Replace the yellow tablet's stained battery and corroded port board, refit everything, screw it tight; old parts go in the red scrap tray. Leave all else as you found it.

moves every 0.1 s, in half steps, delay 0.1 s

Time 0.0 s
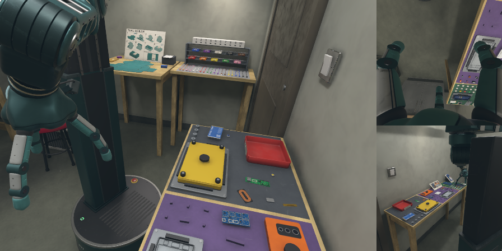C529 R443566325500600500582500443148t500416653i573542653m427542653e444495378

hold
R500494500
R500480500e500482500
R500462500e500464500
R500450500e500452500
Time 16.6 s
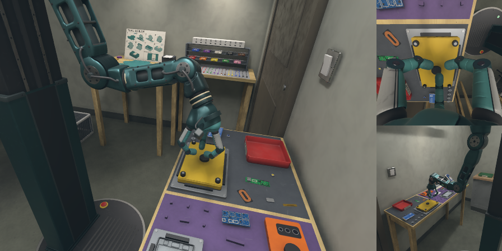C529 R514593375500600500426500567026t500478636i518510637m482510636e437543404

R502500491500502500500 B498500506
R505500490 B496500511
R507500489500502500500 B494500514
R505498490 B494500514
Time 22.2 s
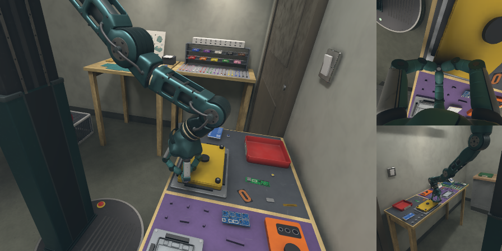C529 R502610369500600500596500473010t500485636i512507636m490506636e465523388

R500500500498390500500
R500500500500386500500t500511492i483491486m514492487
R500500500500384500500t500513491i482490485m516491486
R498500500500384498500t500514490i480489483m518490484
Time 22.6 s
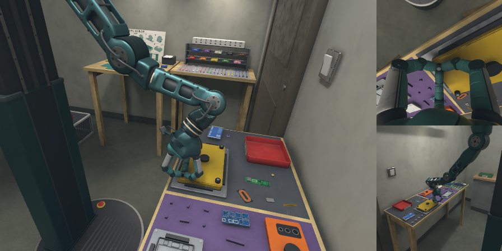C529 R503610370500600500586500551010t500485636i512507636m490506636e458531397

R498500499500384498500
R498500499500384500500
R500500498498386500500
R499500496498386500500
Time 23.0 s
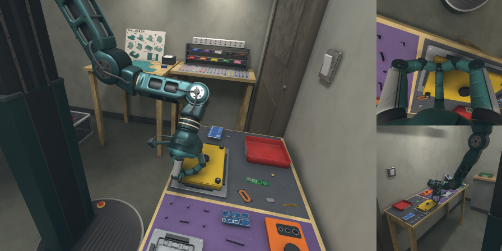C529 R502610370500600500520500598010t500485636i512507636m490506636e443540403

R499500496500386498500
R499500496501386498500
R499500496501392498500
R501500496500400498500
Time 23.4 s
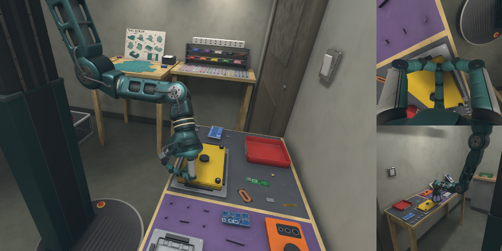C529 R502610370500600500443499582010t500485636i512507637m490506636e430545405

R501500496500428498500
R503500495501466498500
R503500495502490500500
Ri480490482m518490484
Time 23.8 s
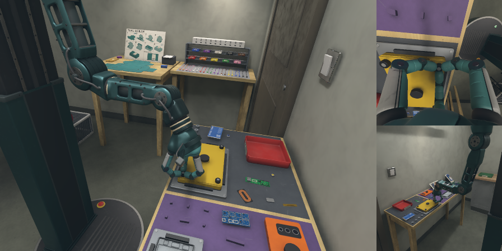C529 R502610370500600500419500559010t500485636i512507637m489506636e427546405

Ri480490482m518490484
Ri480490483m517491485
R503500495502506500500t500507496i490495493m509495494
R503500495502512500500t500499500i499500500m501500500
R503500495502526500500i501500500m499500500
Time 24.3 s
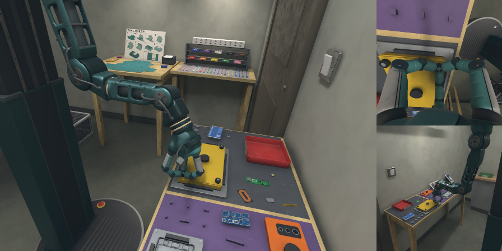C529 R502610370500600500421500561011t500485636i512507637m489506637e427546405

R503502495502544500500t500498500i502501500m499501500
R501502498502568500500t500497500i502501500m499501499
R502502500502594500500t500496500i503502500m499501499
R504502501500610500500t500496500i505503499m495503498
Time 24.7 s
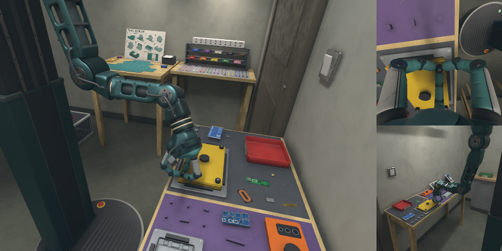C529 R502610370500600500447500585017t500482636i514508637m486508637e431545405

R504502501500614500500
R502500500500612500500i502501500m496502500
R500498500500612500500m499501501
R500498500500612502500
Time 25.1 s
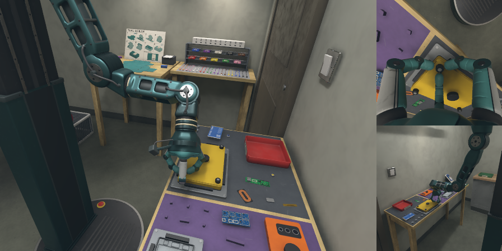C529 R502610369501600500525500597025t500479636i518510636m481511636e445540403

R500500500500612502500
R502500500500610500500
R502500500500610500500
R500498500502612500500
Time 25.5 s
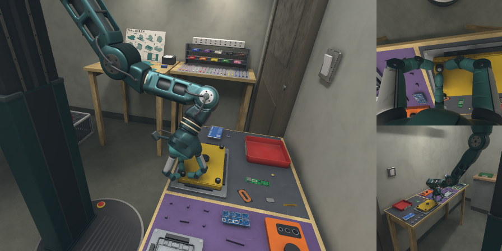C529 R502610370501600499587500550025t500479636i518510637m481511637e459530396

R500498498502612500500
R500500498500610502500
R500500498500610502500
R500498498500612500500
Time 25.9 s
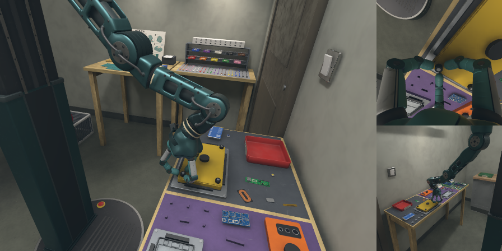C529 R502610370500600499596500473025t500479636i518510637m481511637e465523387

R498500500500612500500
R498500500502610500500
R498500500501610498500
R500500500500610498500
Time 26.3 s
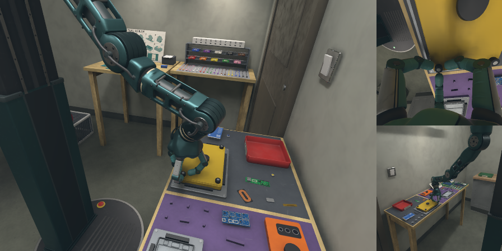C529 R502610369500600500538500408025t500479636i518510637m481511637e456529385

R498500500500612500500
R498500500500612500500
R499500502500612500500
R499500502500610500500
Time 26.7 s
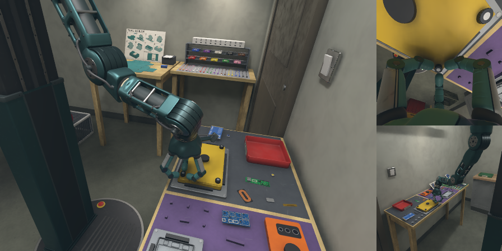C529 R502610369499600500470499405025t500479636i518510637m481511637e442538390

R498500500500610500500
R498502500500610498500
R500502502500610498500
R500500502500608498500
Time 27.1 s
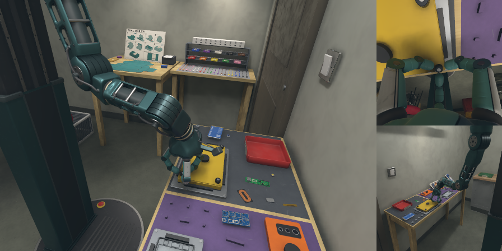C529 R502610370499600500407500464025t500479636i518510637m481511637e431544398

R500500500500602500500
R500500502500584498500
R502500501500546498500
hold
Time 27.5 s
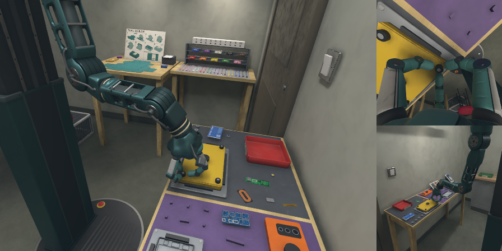C529 R502610370501600500402500519025t500479636i518510637m481511637e426546403

R500500500500502500500
hold
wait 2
Rt500502501i498499500m502499500
Rt500505501i496497500m505497500
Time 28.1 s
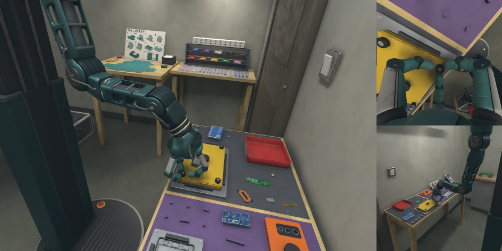C529 R502610370501600500402501521024t500480636i517510637m482510637e426546403

Rt500505500
Rt500505500i495497500m505497500
Rt500504500i495497500m505497500
Rt500504500i499500500m502499500
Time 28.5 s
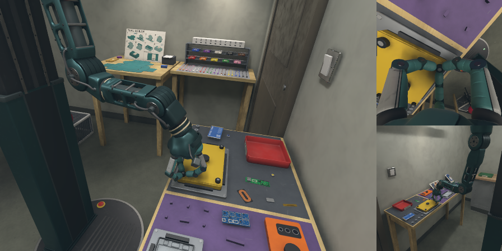C529 R502610370501600500402501521013t500486637i513507637m487508637e426546403

Rt500500499i498499498m502499498
Rt500504496i493496494m507496494
Rt500507494i488493491m512493491
Rt500508494i487492490m513493490
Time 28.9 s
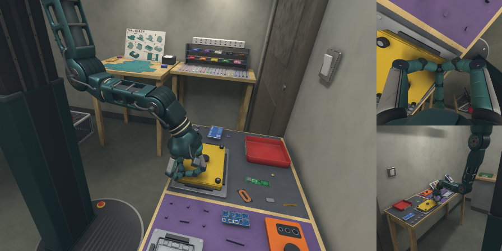C529 R502610370501600500402500521011t500487635i512507636m488507636e426546403

R500498500500498500500
R500498500500468502500
R500498500500428502500
R500498500500402500500
R500498498500390498500
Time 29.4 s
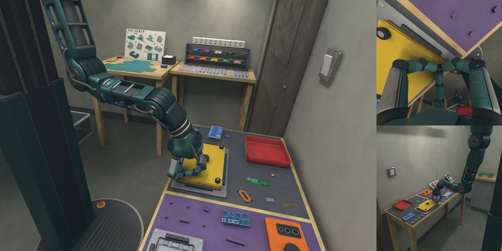C529 R502610370499600500401499488011t500487635i512507636m488507636e429545400

R500498498500384498500
R501498498500384500500
R501498498500384500500
R501498498500384500500
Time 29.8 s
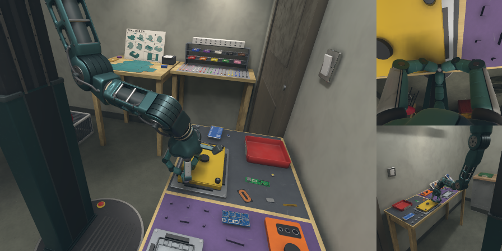C529 R502610370500600500449500414011t500487635i512507636m488507636e440540391

R501498498500382500500
R501498498500382502500
R501498498500384502500
R502498500498384500500
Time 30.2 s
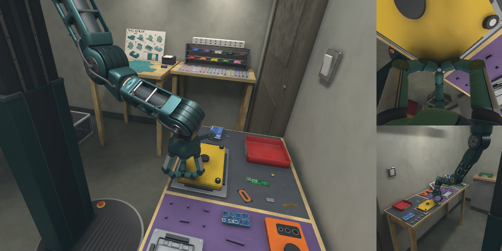C529 R502610370500600500530500405011t500487635i512507636m488507636e454530385

R502498500498382500500
R502498500498382500500
R502498500499382502500
R502498500498382500500
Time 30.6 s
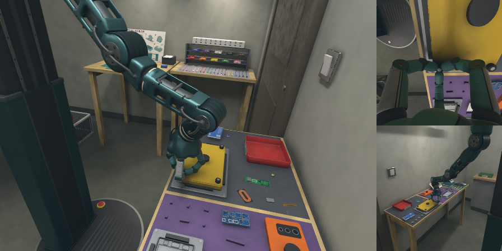C529 R502610370500600501591500458011t500487635i512507636m488507636e464523387

R502498500498382500500
R502500500496382499500
R502500500496382499500
R502498500498382499500
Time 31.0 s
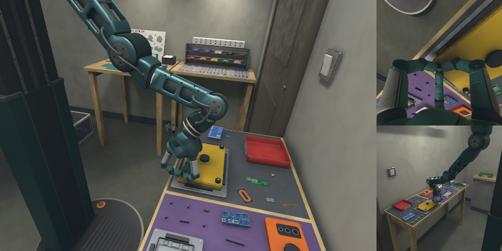C529 R502610370500600501592499539011t500487635i512507636m488507636e459530396

R502500500498380499500
R502500500498380499500
R502498500496382499500
R502500500498382499500
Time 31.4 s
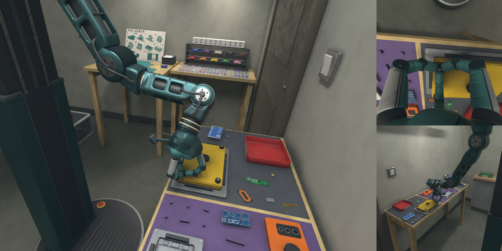C529 R502610370500600502542499591011t500487635i512507636m488507636e445539402

R500500500497382497500
R500500500497382497500
R500500500497386497500
R500498500500394498500
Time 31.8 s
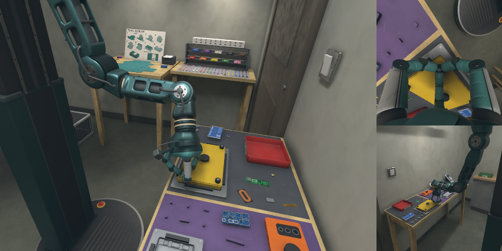C529 R502610370499600501461499592011t500487635i512507636m488507636e432544405

R500498500500408498500
R502498500497444497500
R502498500497478497500
hold
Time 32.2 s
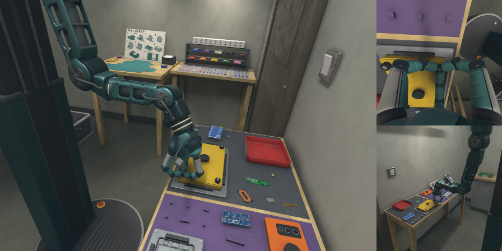C529 R502610370499600500420499560011t500487635i512507636m488507636e427546405

hold
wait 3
R502498500
hold
Rt500507496i487493490m513493490
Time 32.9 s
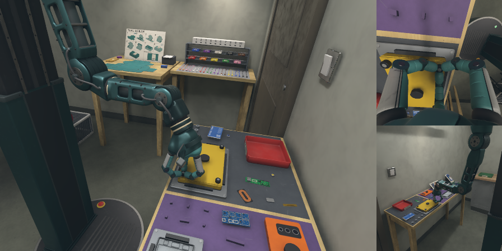C529 R502610370500600500419500559011t500487635i512507636m488507636e427546405

hold
Rt500506496i488493490m512493490
R502498500500504500500t500503498i494497496m506497496
R502496500500510500500t500500499i499500500m501500500
R502498500500524500500t500499500i501500500m499500500
R500498500500542500500t500498500i501501500m499501500
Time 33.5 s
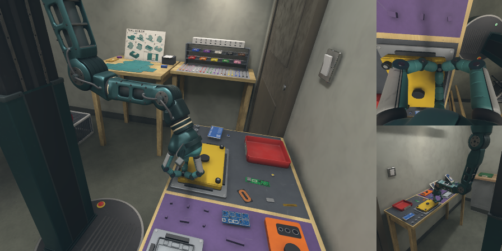C529 R502610370500600500425500566013t500486635i513508637m487508637e428545405

R500500500500568500500t500497500i501501499m498501499
R500502500500592500500t500496500i502501499m497502499
R500502500500606500500t500495501i504502500m496502500
R500500500500610500500
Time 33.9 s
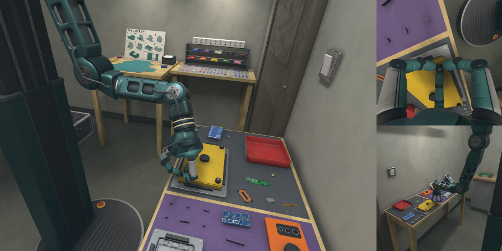C529 R502610370500600500475500597020t500482636i516509636m484509636e435544405

R502500500500612500500
R502500500500612500500
R502500500500612502500
R500498500500612502500
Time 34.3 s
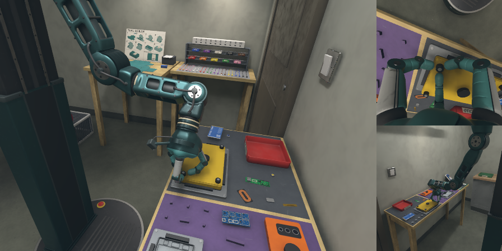C529 R503610370500600500560500580024t500480636i518510637m482510637e449537401

R500498500500612500500
R500500500500610500500
R500500500500610502500
R500498498500610502500
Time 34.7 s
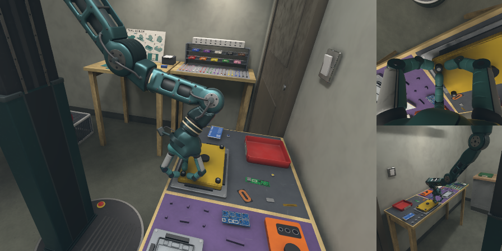C529 R502610370500600500599500512024t500480636i518510637m482510637e462528394

R500498498500610500500
R500500498500612500500
R500500498500612500500
R500500498502612500500
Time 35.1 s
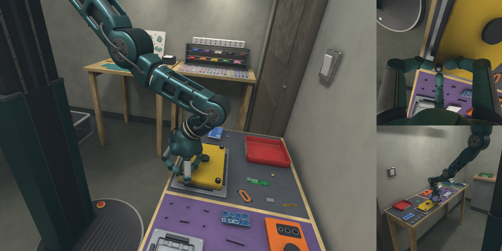C529 R503610370499600499578500437024t500480636i518510637m482510637e464523386

R498500500501610498500
R498500500500610498500
R498500500500610500500
R500500500500612500500
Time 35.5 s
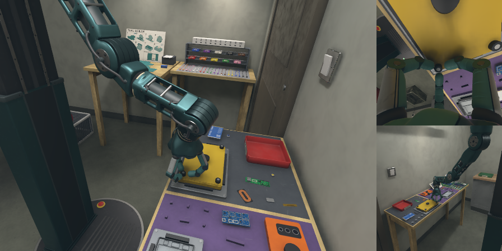C529 R503610369500600499509500400024t500480636i518510637m482510637e453531385

R500500500502612500500
R499500502502610500500
R498500500500610500500
R498502500500610500500
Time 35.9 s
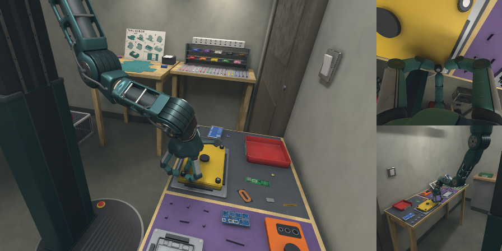C529 R503610369499600500443500418024t500480636i518510637m482510637e439540392

R499500502500610498500
R499500502498612500500
R499500502498608500500
R500500500500604498500
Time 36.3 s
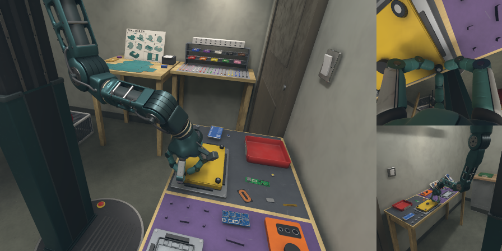C529 R502610370499600500401499483024t500480636i518510637m482510637e429545400

R502500500500584498500
R502500501500546498500
hold
hold
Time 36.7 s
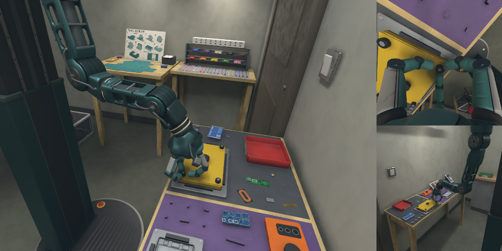C529 R503610370501600500402501522024t500480636i518510637m482510637e426546403

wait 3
R498502500
R496502501
hold
R500500500
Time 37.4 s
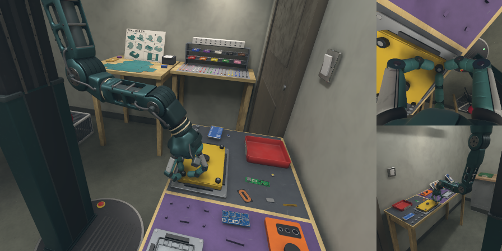C529 R502610370500600500402500521024t500480636i518510637m482510637e426546404

hold
Rt500502500i498499500m502499500
Rt500506500i495497500m504497500
hold
Rt500504500i495497500m505497500
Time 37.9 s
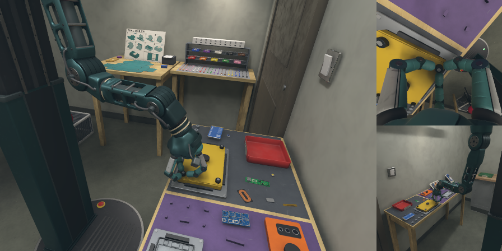C529 R502610370500600500402500521016t500484637i514508637m485508637e426546403

Rt500499500i495497500m505497500
Rt500500499i499500499m501500499
Rt500503497i496497496m504498496
Rt500508495i491495492m509495492
R500500500500498500500t500510494i488493490m512493490
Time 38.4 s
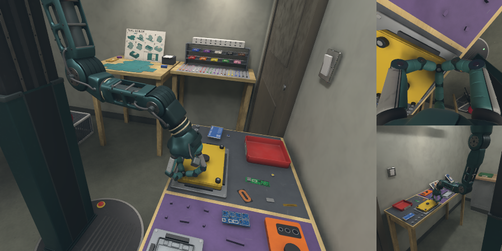C529 R502610370500600500402500521011t500486635i512507636m488507636e426546403

R500500500500468500500
R500498500500428500500t500508495
R500498500500402500500m511493492
R500498500500390500500
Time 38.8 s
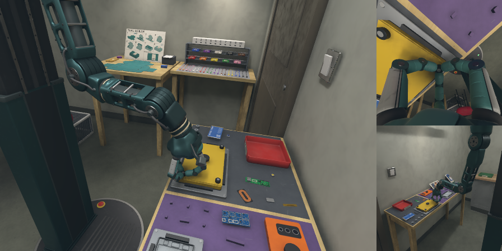C529 R502610370500600500402500479011t500486635i511507636m488507636e429545400

R500498500500384500500
R500498500500382500500
R500498500500382500500
R500498500500384500500
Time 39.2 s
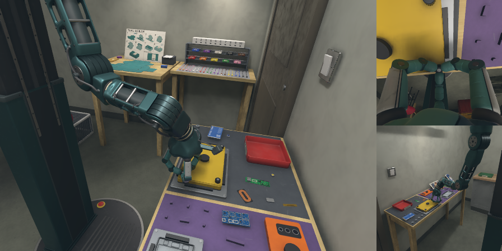C529 R502610370500600500441499419011t500486635i511507636m488507636e440540391

R500498500500384500500
R500498500500384500500
R500498500500384502500
R500498500500384502500
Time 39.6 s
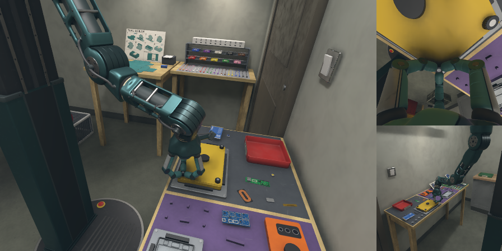C529 R502610370500600499531499405011t500486635i511507636m488507636e454530386

R500498500500384500500
R500498500502384500500
R500498500500384500500
R500498500500384500500
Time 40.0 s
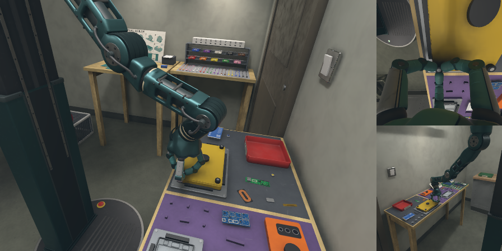C529 R502610370500600500586500450011t500486635i511507636m488507636e464524387

R500498500500384500500
R500498500500384500500
R500500500498384500500
R500500500498384500500
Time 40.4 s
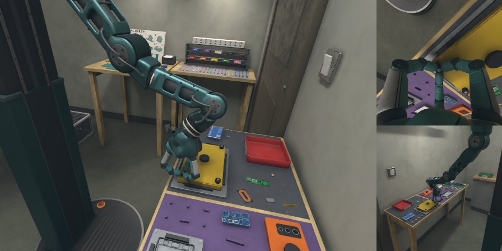C529 R502610370501600500595499530011t500486635i511507636m488507636e459530396

R500498500500382500500
R500500500500382500500
R500500500498384500500
R500498500498384500500
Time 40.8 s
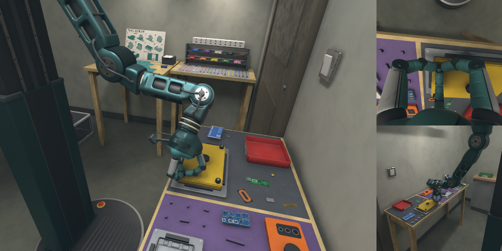C529 R502610370500600500541499591011t500486635i511507636m488507636e445540403

R500500500500384500500
R500500500500384500500
R500500500500388498500i489492491m511492491
R500500500500396498500
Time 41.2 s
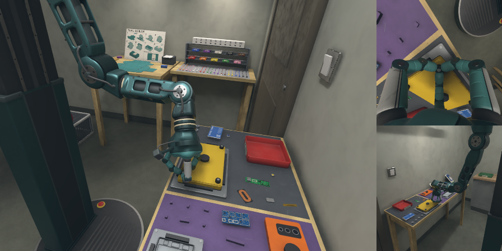C529 R502610370500600500460500592011t500486635i511507636m488507636e431545405

R500498500500410500500
R500498500498446500500
hold
R500498500500496500500
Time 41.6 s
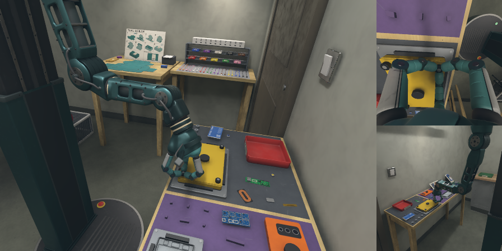C529 R502610370500600500420500560011t500486635i511507636m488507636e427546405

hold
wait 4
R502496500i489492491m511492491
Ri489492491m511492491
Ri489492491m511492491
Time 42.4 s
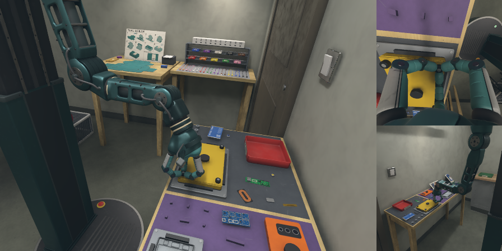C529 R502610370500600500419500559011t500486635i511507636m488507636e427546405

Ri489492491m511492491
Ri489492491m511492491
R502498500500504498500t500504498i495496496m505496496
R502498500500510498500t500499500i499500500m501500500
R502498500500524500500i501500500m499500500
R502498500500542500500t500498500i501501500m499501500
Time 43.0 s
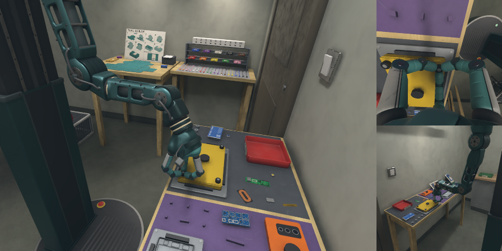C529 R502610370501600500422500563013t500485636i512507637m487507637e427545405

R500500500500568500500t500498499i502501499m498501499
R498500500500592502500t500496500i502501499m497502499
R500500500500606502500t500496500i504503499m496502499
R502500500500610500500t500497501i504502500m497502500
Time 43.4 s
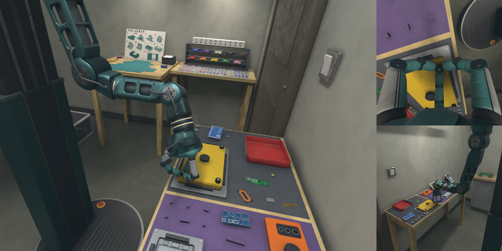C529 R502609370500600501474499597020t500481636i515509636m484509636e435544405

R502500500500612500500m498501501
R500500500500612502500
R500500500500612502500
R500500500500612502500
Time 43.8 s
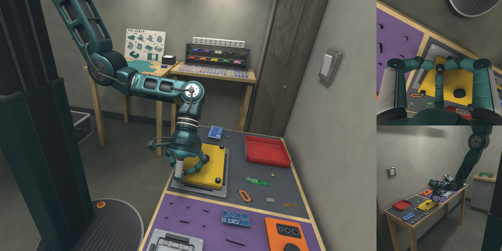C529 R502610370501600500552499586024t500480636i518510636m482510636e449538401

R500500500500612500500
R500500500500610500500
R500500500500610502500
R501498498500612502500
